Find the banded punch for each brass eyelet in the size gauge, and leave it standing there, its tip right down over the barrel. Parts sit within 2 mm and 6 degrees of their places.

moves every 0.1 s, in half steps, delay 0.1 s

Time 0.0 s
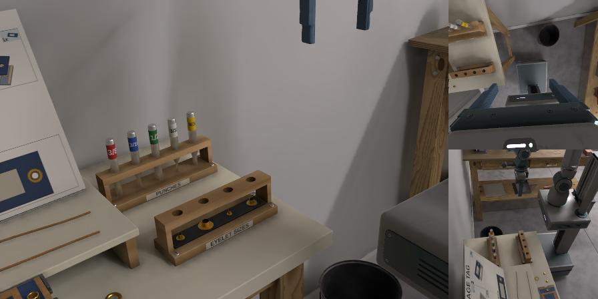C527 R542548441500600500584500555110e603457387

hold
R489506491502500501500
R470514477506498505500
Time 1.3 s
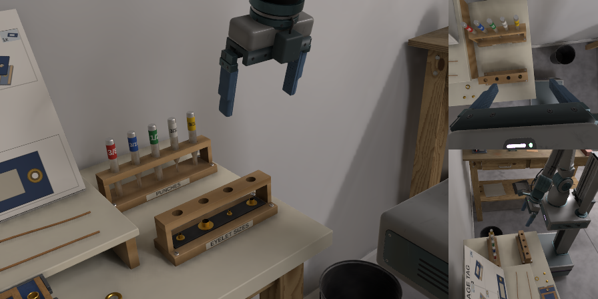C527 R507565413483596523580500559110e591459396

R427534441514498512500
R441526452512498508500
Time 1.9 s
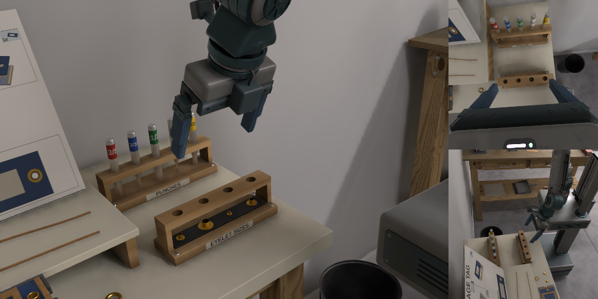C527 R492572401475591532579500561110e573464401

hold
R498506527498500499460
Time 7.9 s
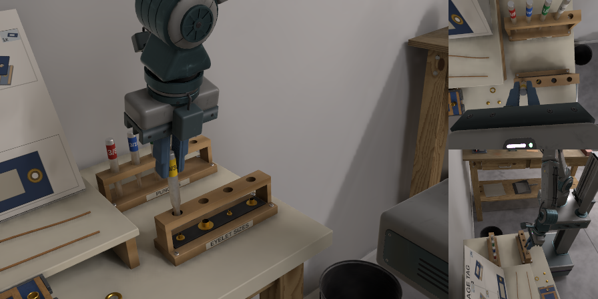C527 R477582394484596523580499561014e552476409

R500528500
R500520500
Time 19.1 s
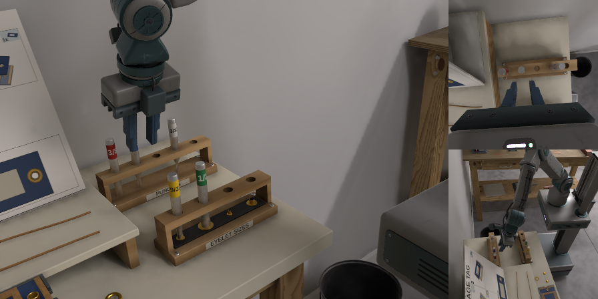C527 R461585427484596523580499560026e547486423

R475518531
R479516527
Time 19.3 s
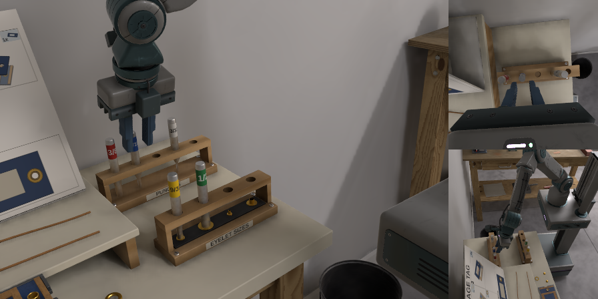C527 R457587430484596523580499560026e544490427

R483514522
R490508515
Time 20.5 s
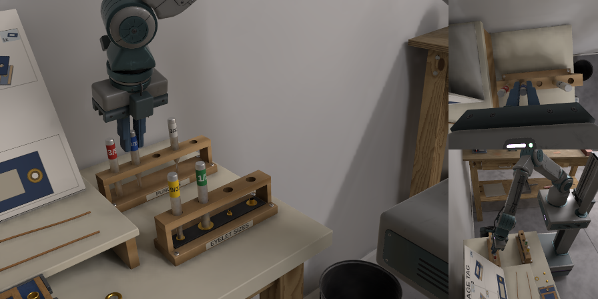C527 R455586434484596523580499560014e544491427

R503434500
R510424495
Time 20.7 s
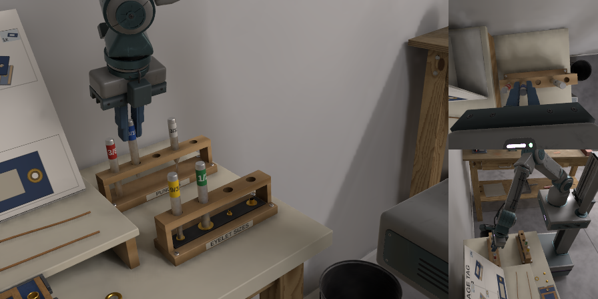C527 R455582434484596523580499560014e544490427

R522422487e535466491
R548444470e549454487
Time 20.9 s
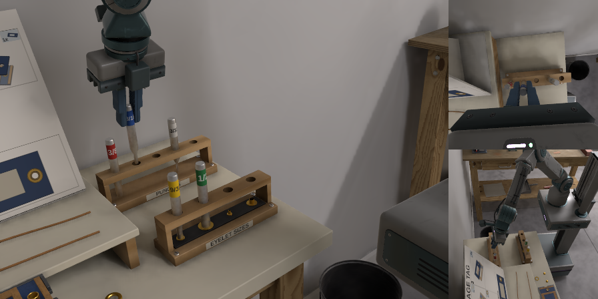C527 R455575433484596523580499560014e547487426

R572474454
R588494444
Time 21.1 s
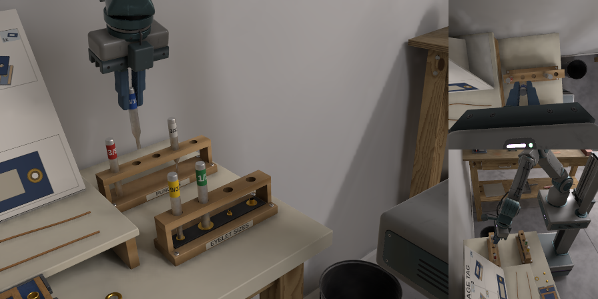C527 R459568431484596523580499560014e552483425

R591498441
R591500444
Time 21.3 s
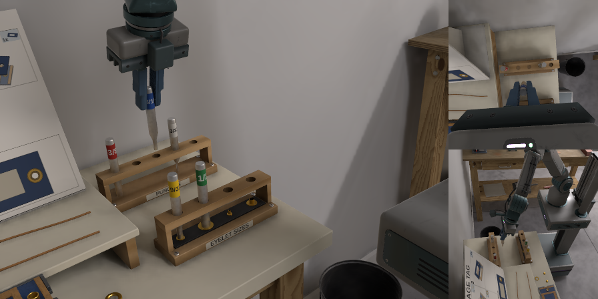C527 R468567425484596523580499560014e558477422

R590502443
R588508442
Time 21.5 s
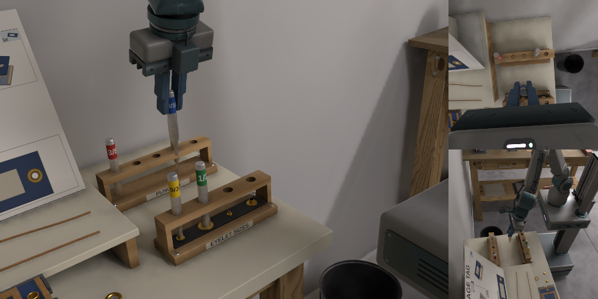C527 R480568418484596523580499560014e568469415

R581516446
R558526461
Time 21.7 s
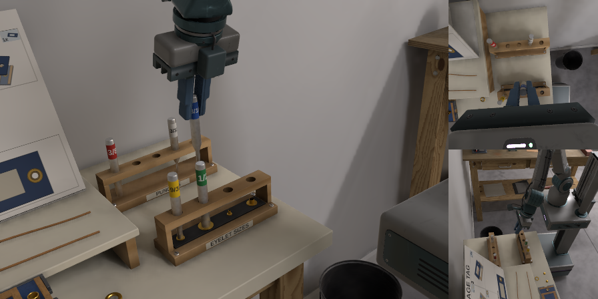C527 R486568414484596523580499560014e570467413

R535532475e505498494
R513524488
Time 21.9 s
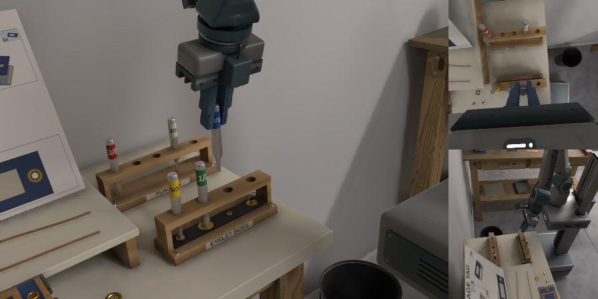C527 R493571409484596523580499560014e574465409

hold
hold
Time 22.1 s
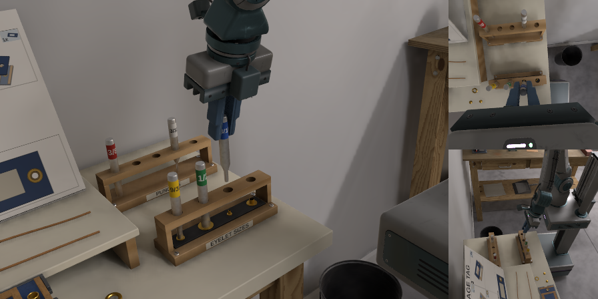C527 R495574408484596523580499560014e573465410

R500500500
hold
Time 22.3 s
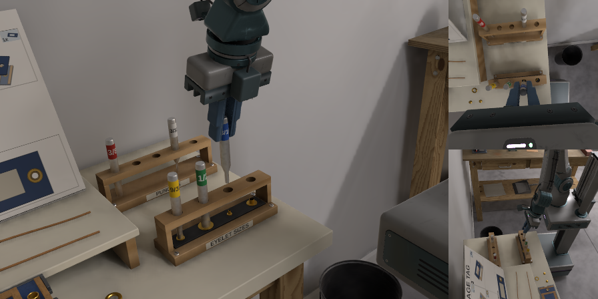C527 R495574408484596523580499560014e573465410

R500504500
R501512498
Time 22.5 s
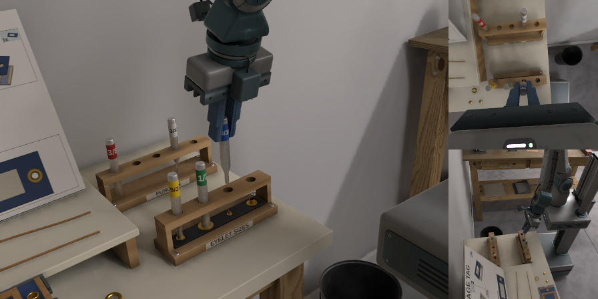C527 R495574408484596523580499560014e573466410

R503522500
R502530501
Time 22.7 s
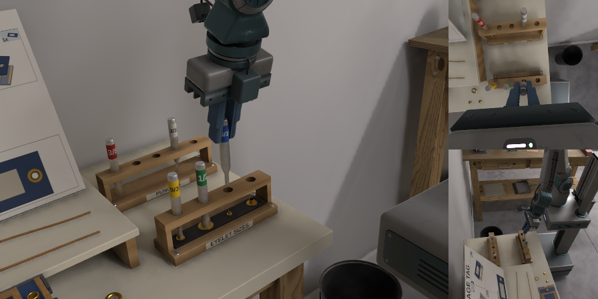C527 R495576408484596523580499560014e572466410

R500536500
R500538500
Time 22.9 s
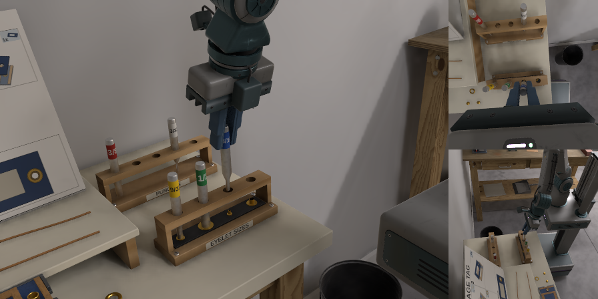C527 R495578408484596523580499560014e571467410

R500536500
R501530498
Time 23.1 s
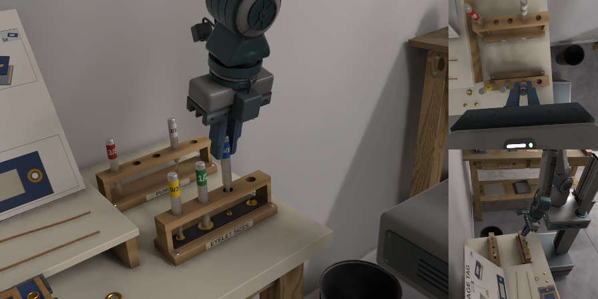C527 R495583408484596523580499560014e567469411

R500524500
R500518500
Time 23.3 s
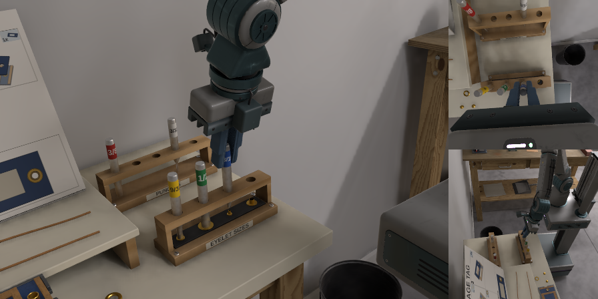C527 R495586408484596523580499560014e565469412

R502512501
hold
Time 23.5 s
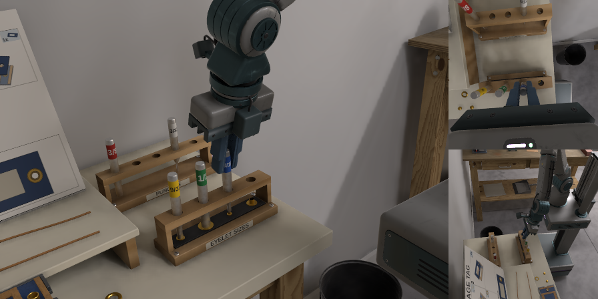C527 R495587408484596523580499560014e565470412

hold
R500500500
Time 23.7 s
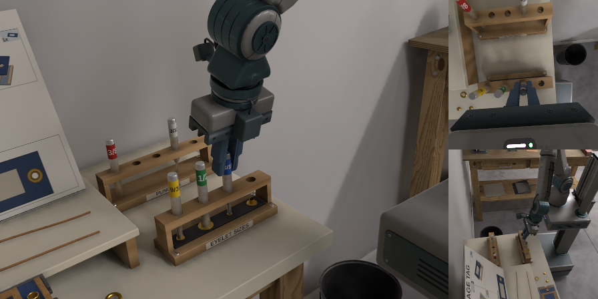C527 R495588408484596523580499560014e565470412

hold
R500502500500500500512
hold
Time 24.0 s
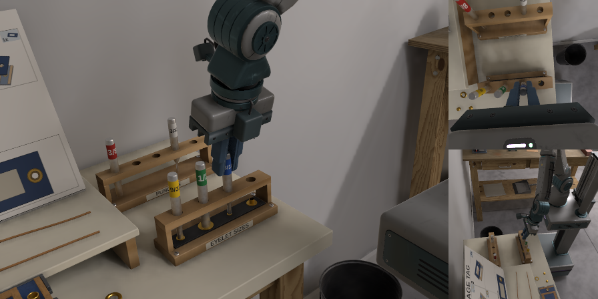C527 R495588408484596523580499560025e564470412

hold
hold
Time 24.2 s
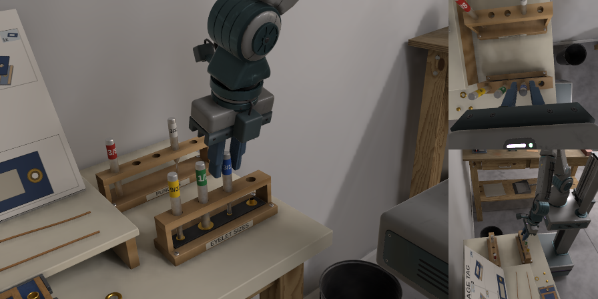C527 R495588408484596523580499560026e564470412

R499496502
R488478516
R474460530
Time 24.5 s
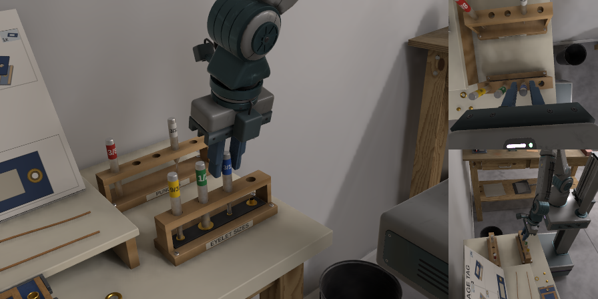C527 R495588408484596523580499560026e564470412

R444456536
R418466530e467526532
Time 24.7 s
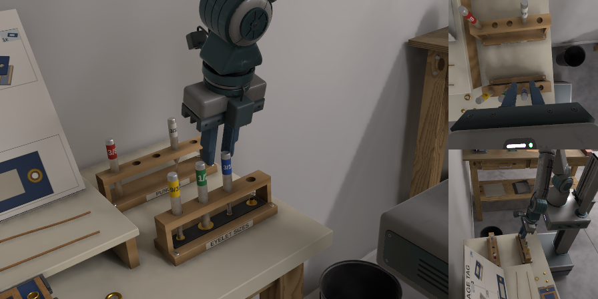C527 R490582412484596523580499560026e565470414

R396486518e439546534
R387502510
